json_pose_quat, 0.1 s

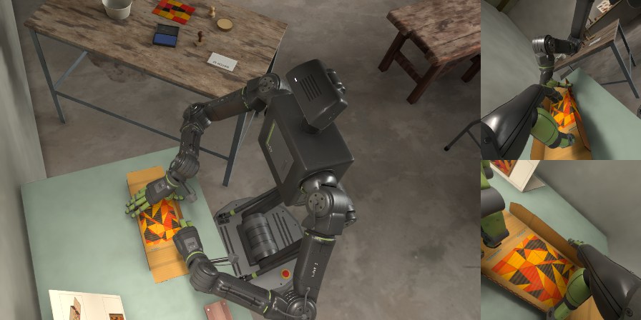R 476 -32 34, -3 2 -100, 100 8 -2, 96, tips 15 -38 105, 27 142 100, 4 153 102, -18 145 98, -30 124 85. L 418 127 89, 2 -38 -93, -5 92 -38, 75, tips 15 -4 124, 23 -93 126, 6 -95 125, -10 -40 66, -22 -39 60. Base. Camera 601 602 1371, -29 -47 -83, -94 32 15
{"right": {"position": [0.476, -0.032, 0.034], "rotation": [0.015, -0.678, -0.735, 0.002], "gripper": 0.096, "thumb": [0.015, -0.038, 0.105], "index": [0.027, 0.142, 0.100], "middle": [0.004, 0.153, 0.102], "ring": [-0.018, 0.145, 0.098], "little": [-0.030, 0.124, 0.085]}, "left": {"position": [0.418, 0.127, 0.089], "rotation": [0.004, -0.027, 0.981, -0.192], "gripper": 0.075, "thumb": [0.015, -0.004, 0.124], "index": [0.023, -0.093, 0.126], "middle": [0.006, -0.095, 0.125], "ring": [-0.010, -0.040, 0.066], "little": [-0.022, -0.039, 0.060]}, "base": [0.000, 0.000, 0.000]}

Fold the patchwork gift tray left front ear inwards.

{"right": {"position": [0.474, -0.032, 0.026], "rotation": [0.016, -0.678, -0.735, 0.009], "index": [0.027, 0.140, 0.101], "middle": [0.004, 0.153, 0.101], "ring": [-0.017, 0.145, 0.098], "little": [-0.030, 0.125, 0.084]}, "left": {"position": [0.405, 0.128, 0.090], "rotation": [0.009, -0.040, 0.963, -0.265], "gripper": 0.054, "thumb": [0.015, -0.018, 0.124], "index": [0.023, -0.082, 0.126], "middle": [0.006, -0.083, 0.125], "ring": [-0.010, -0.041, 0.066], "little": [-0.021, -0.039, 0.060]}}
